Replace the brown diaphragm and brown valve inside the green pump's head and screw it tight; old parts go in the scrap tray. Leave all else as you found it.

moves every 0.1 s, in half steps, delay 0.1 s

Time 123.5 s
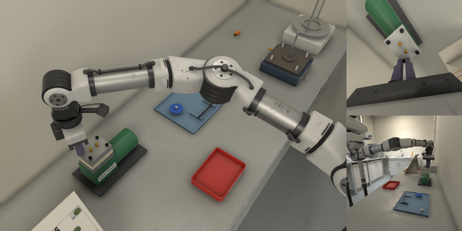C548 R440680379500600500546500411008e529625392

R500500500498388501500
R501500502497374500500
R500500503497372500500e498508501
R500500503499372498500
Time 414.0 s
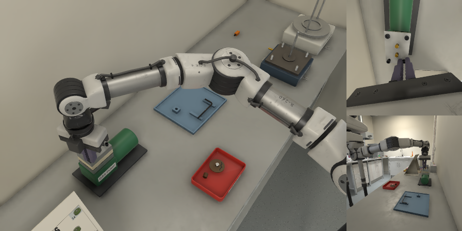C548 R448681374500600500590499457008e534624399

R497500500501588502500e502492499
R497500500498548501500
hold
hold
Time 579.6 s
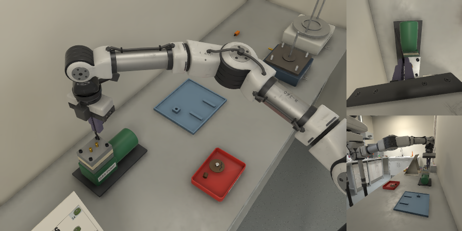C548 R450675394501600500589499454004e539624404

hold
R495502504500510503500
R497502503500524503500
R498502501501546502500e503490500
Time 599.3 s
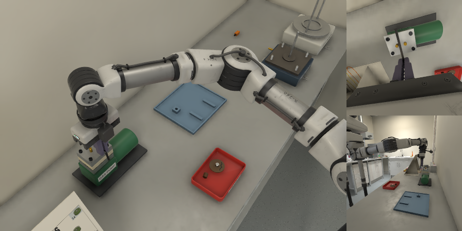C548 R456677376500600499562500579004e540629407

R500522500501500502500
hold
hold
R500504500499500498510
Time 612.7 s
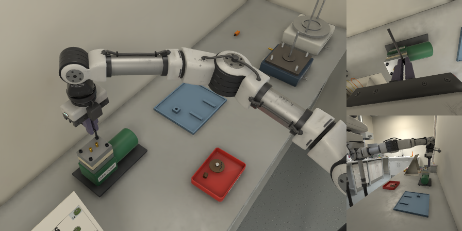C548 R447674393500600501565499576007e536629402

hold
R500502500499488498500
R500500500499472498500
R499498498499466498500
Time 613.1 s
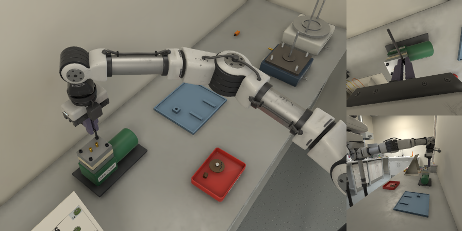C548 R447674393500600501564500577006e536629402

R499496498498472501500
R499494498498484501500
R500492500
hold
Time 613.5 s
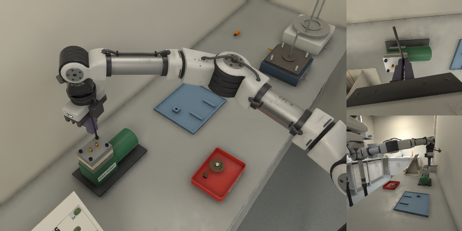C548 R447674393500600500547500588004e536629402

hold
hold
R499496498
R499490498500492500500
R498484494500454500500
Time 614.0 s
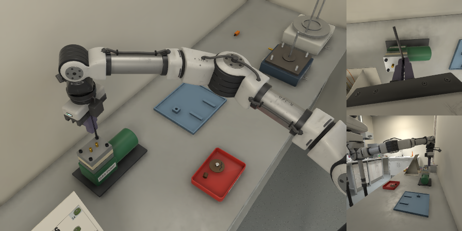C548 R447673393500600500547500588004e536629402

R495482491500414500500e495488491
R492486483500392500500e489488486
R490492478500388500500e487494484
R487498472499386498500e488502482
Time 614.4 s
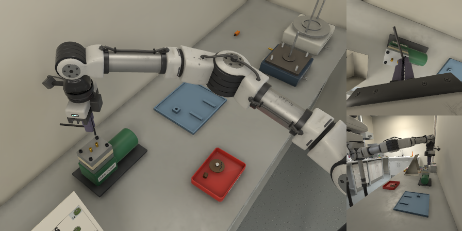C548 R446670391500600500500500600004e534627400

R487498472499386498500e488502482
R487498472500388500500e486500483
R489498470500388500500e489500483
R487496472500386500500e488500482
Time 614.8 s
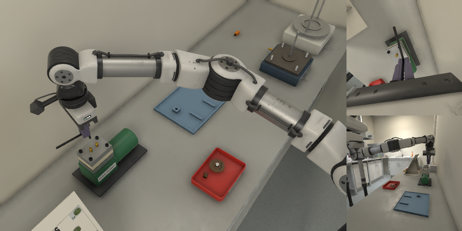C548 R443669385500600500429500571004e531627396

R487496472497386500500e484500480
R487496472497386500500e488502482
R490498475500394500500e486502483
R492500483500430500500e492496486
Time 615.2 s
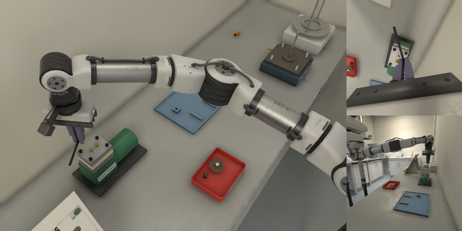C548 R441669379500600500400500500004e529627393

R498500494500470500500e496496495
hold
hold
hold
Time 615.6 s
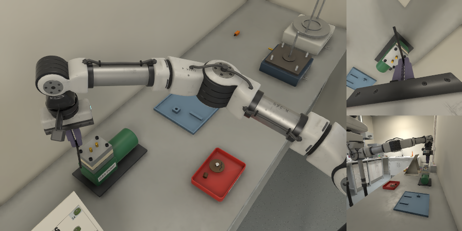C548 R440669377500600501405500468004e528627391

hold
hold
R499508498
R499516498
R499520498
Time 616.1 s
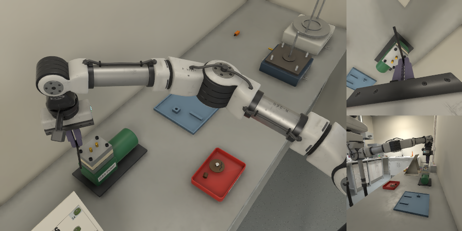C548 R440670377500600500405500469004e528627391

R500518500
R500514500
R500512500
R500508503
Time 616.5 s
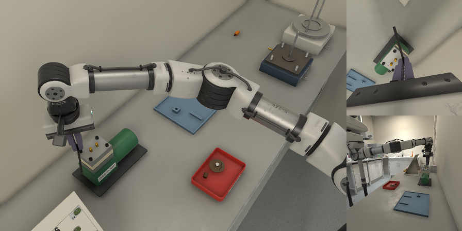C548 R440673377500600501405500469004e528629392

R500506503
R497504503
R497504500
R497506497
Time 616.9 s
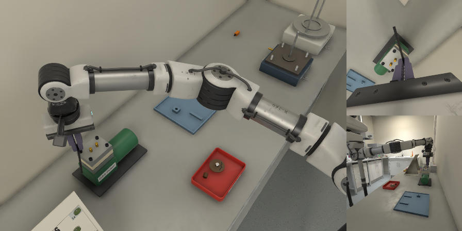C548 R440673377500600501405500469004e528630392

R499506496
R501506494
R503506495
R506506498
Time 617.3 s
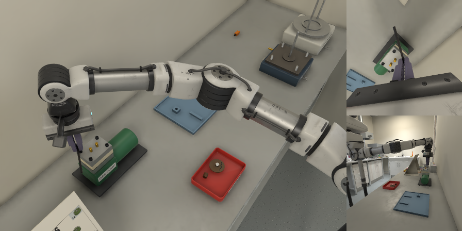C548 R440673377499600501405500469004e528630392

R504506502
R503506503
R499506506
hold
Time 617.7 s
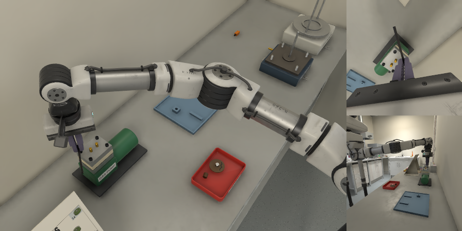C548 R440673377499600500405499469004e528630393

R497506505
R497506500500502500500
R496508498500506500500
R496508498500518500500
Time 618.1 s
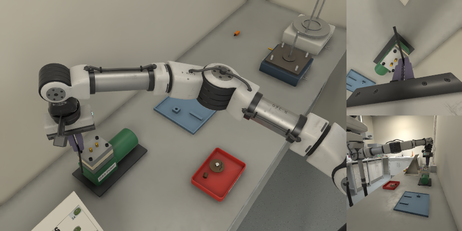C548 R440674377500600501405500470004e528630392

R496508498500528500500
R496508498500534500500
R494508499498536501500
R494508499498538501500e499496498
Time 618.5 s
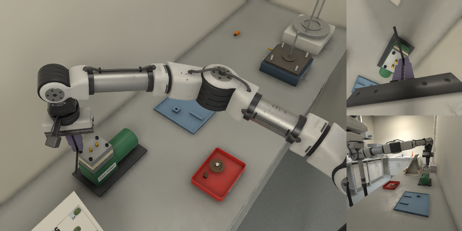C548 R440674377500600501401500488004e527631391

R494508499500538500500
R494508499501542502500
R494508499501542502500
R496508501498528501500
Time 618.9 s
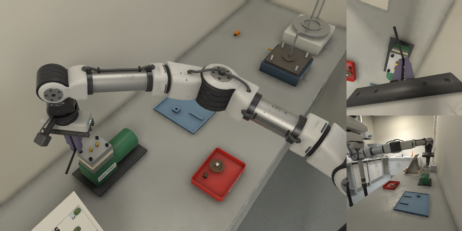C548 R439674377500600501401500516004e527630391

hold
hold
hold
R499508498500492500500
R500508500500484500500
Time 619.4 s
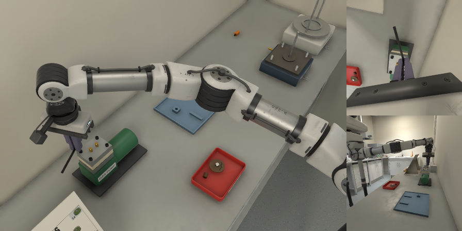C548 R439674377500600500403500524004e527630390

R502508499500480500500
R502508499498480501500
R500508500500482500500
R499508498499486498500
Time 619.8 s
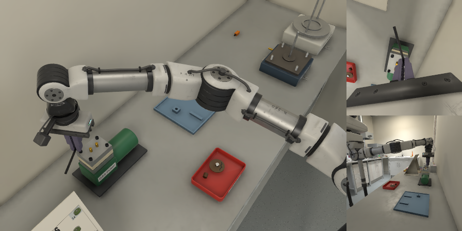C548 R439674377500600501401500512004e527630391

R499508498499496498500
R499506498498506501500
R497506500498516501500
R497508500500522500500
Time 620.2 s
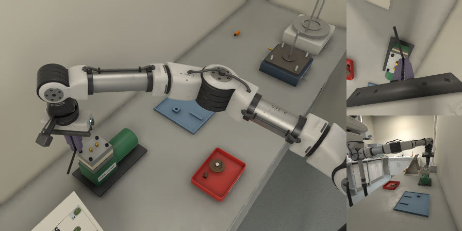C548 R439674377500600501400500509004e527630391

R497508500500516500500
hold
hold
R500508500500492500500
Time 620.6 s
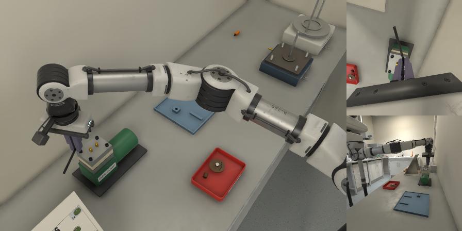C548 R439674377500600501402500519004e527631391

R502508499500484500500
R502508499499480498500
R502508499499480498500e501496502
R502506499499482498500
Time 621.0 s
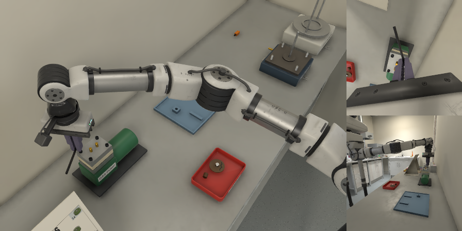C548 R439674377500600501401499510004e527631391

R502506499500486500500
R499504498500496500500
R499502498500508500500
R497502500500518500500
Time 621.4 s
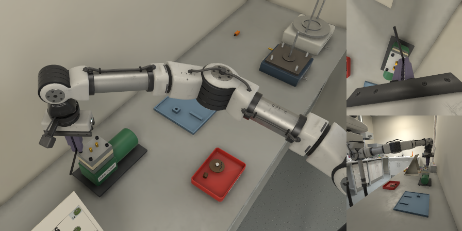C548 R439674377500600501400500501004e528630392

R497502500500520500500
R499502498498514501500
hold
hold
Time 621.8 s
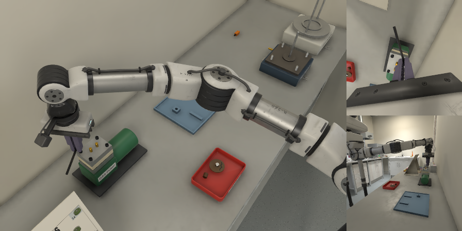C548 R439674377500600501401500513004e527630391

hold
R496502501499550498500
R493502503500594500500e495496491
R494502505502606499500
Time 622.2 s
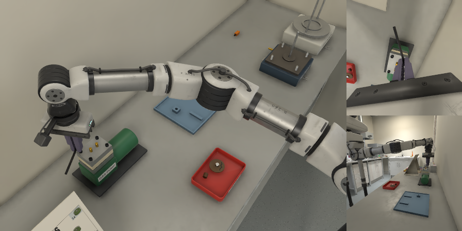C548 R439674377500600500403499523004e527630391

R494502505500586500500
R498502504500552500500
hold
hold
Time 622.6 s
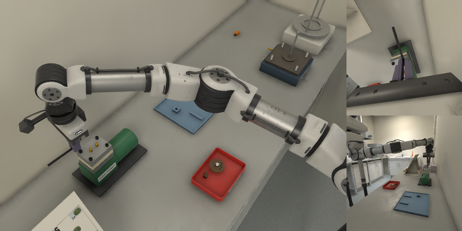C548 R438674378500600500430500572004e526630390

hold
R500502503500514497500
R500502503500526497500
R498502504500548500500
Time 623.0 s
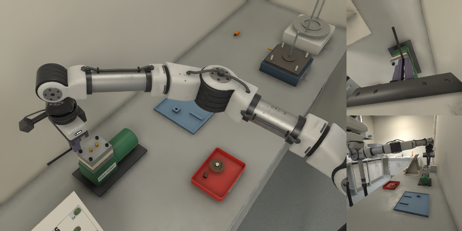C548 R438674378500600500433500574004e527630390

R499502506500562500500
R499502506500548500500
R501502504502524499500
hold
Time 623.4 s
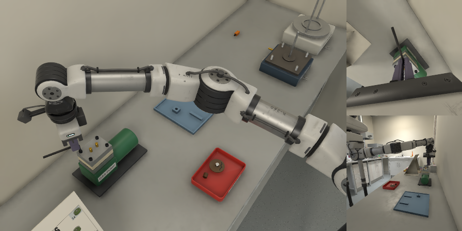C548 R437674379499600500458500591005e526631390

hold
R500502503499514498500e500494497
R501502504499528498500
R502502506500550500500
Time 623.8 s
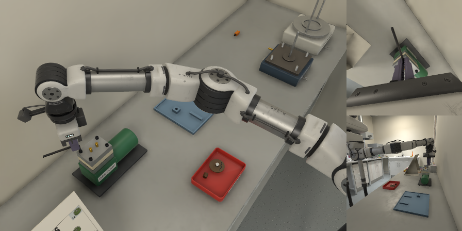C548 R437674379499600500462499592005e526630390

R501502507502562499500
R502502506500550497500
hold
hold
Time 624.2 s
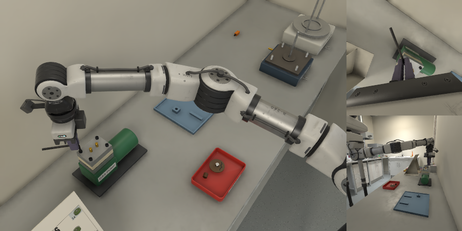C548 R437674379499600501491499600006e526630390

hold
R502502506499528498500
R503502507500546500500
R503502507500540500500e501496504
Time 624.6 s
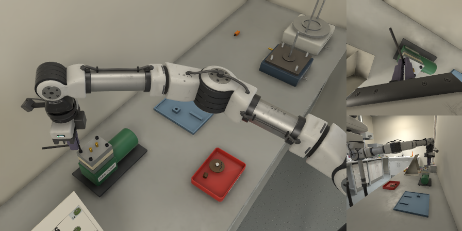C548 R437674379499600500498500600006e526630390

hold
hold
hold
R503502503500486497500
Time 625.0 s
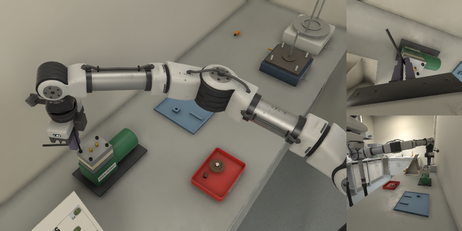C548 R437674380499600501512500599007e527630390

R501500502500466497500
R500498500499458498500
R500496500499466498500
R500494500499480498500
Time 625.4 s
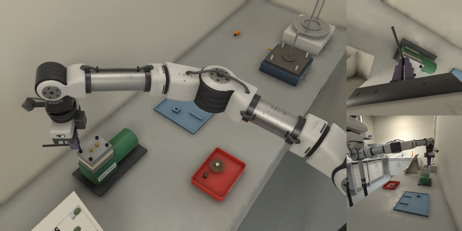C548 R437674380500600501492499600004e526630390

R500492500500492500500
hold
R500496500
hold
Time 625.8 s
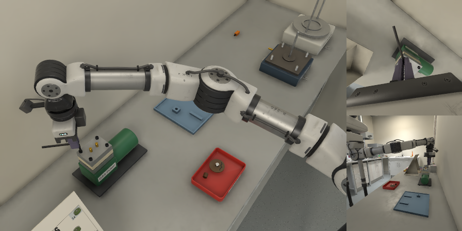C548 R438673380500600500483500599004e526630389

hold
hold
R500496500
R503492500500492500500
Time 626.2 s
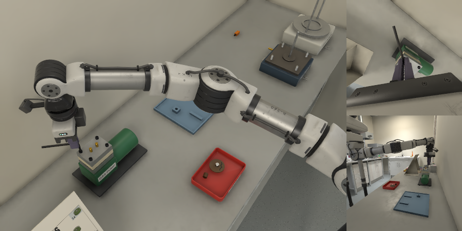C548 R437673379500600500483500599004e526630389

R512484503500456500500e511486514
R525480506500414500500e521486529
R539484507499390498500e532492543
R547492508499382498500e536502551
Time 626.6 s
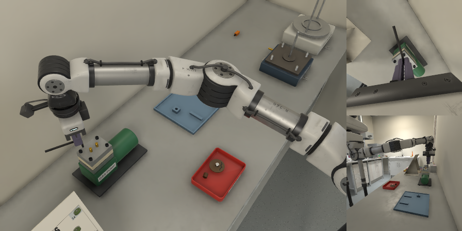C548 R441670380499600501447499585004e528628392

R553496509499382498500e541502554
R554496510499382498500e544502552
R554494510499382498500e543502547
R549496510497390500500e538504541
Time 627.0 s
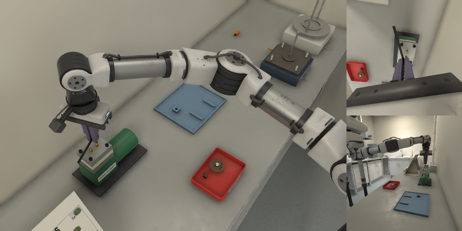C548 R451669382500600501402499519004e536628403

R531496506499428498500
R512500503499470498500
hold
hold
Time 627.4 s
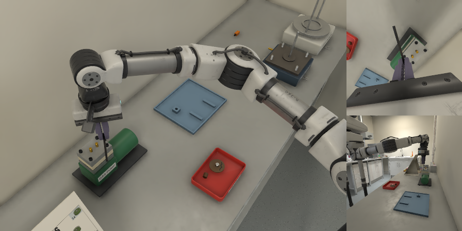C548 R457669383500600500403500477004e542628408

hold
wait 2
R501508502500498500500
R504514502500496500500
R503520503500494500500
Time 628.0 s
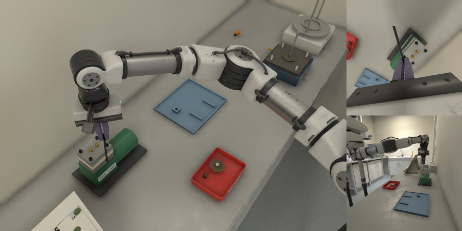C548 R457670383500600500403500476004e542629408

R501520502
R500516500
R500510500500498500500
R500506503
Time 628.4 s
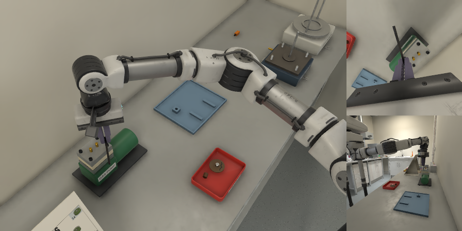C548 R457673383500600500403500474004e542631409

R500506503
R498504501
R497504500
R497504497
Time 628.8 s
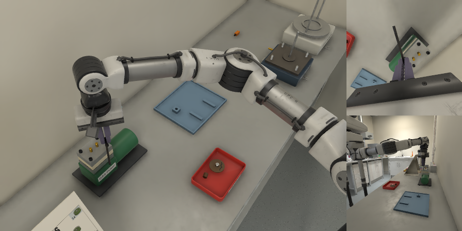C548 R457674384500600500404500473004e542632409

hold
R500504497
R503504497
hold
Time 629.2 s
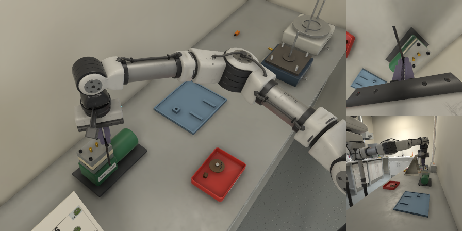C548 R457674383500600501404500473004e542632409

R504502499
R504502502
R503502503
R499502506
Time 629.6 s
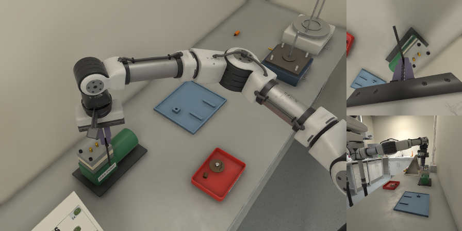C548 R457674383499600500404499473004e543632410

R498504504
R498504501502504499500
R498506501502508499500
R498506501500516500500
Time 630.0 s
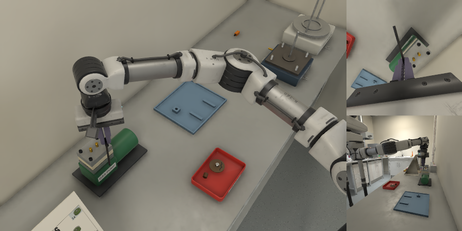C548 R457674383500600500403500475004e542632409

R498506501500526500500
R497506500501534502500e500496500
R497506500502536499500
R498502501500538500500
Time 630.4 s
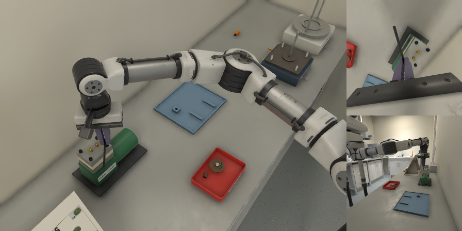C548 R457674383500600500400500493004e542632409

R498502501500540500500
R498502501501542502500
R498502501502540499500
R498502501500528500500
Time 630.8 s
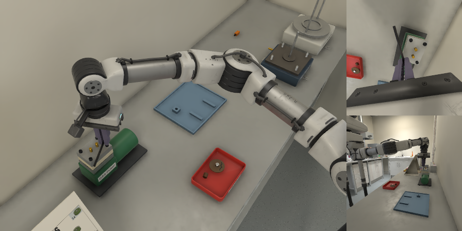C548 R456674383499600500402499520004e542632409

hold
hold
hold
R497502503502550499500e500492497
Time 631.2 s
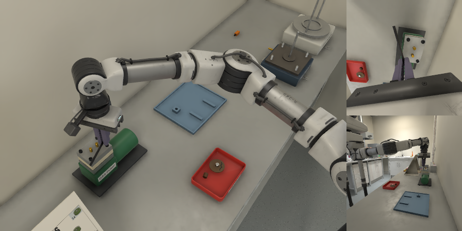C548 R456674383499600500404499528004e542632409

R495502504502594499500
R495502504502606499500e496494495
R498502504500586500500
R500502503500552500500
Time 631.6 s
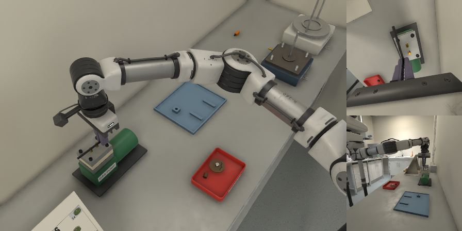C548 R455675384500600501432499574004e541631408

R501502502500524500500
hold
hold
R500502500499514498500
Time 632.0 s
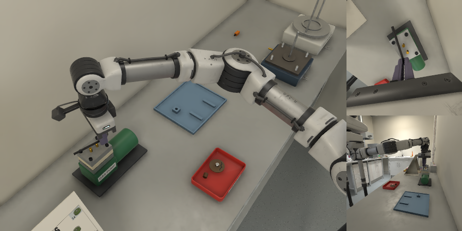C548 R455675384499600501444499583004e541631408

R501502502499526498500
R501502502499548498500e503494500
R500502503499562498500
R501502502499548498500
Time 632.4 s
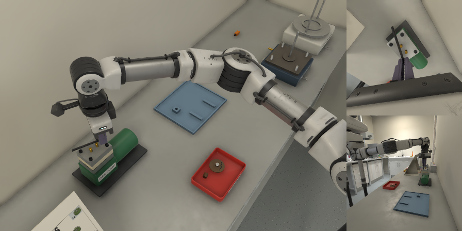C548 R455675384499600501462499592004e541631408

R503502500500524500500
hold
R502502499499506498500
hold
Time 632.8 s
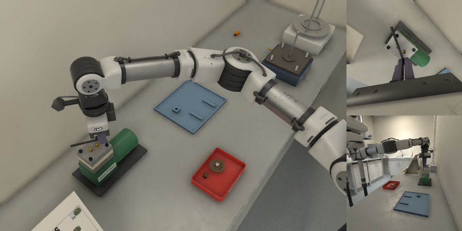C548 R455675385499600501474498597005e541630408

hold
R503502500499526498500
R501502502499544498500
R503502500499540498500
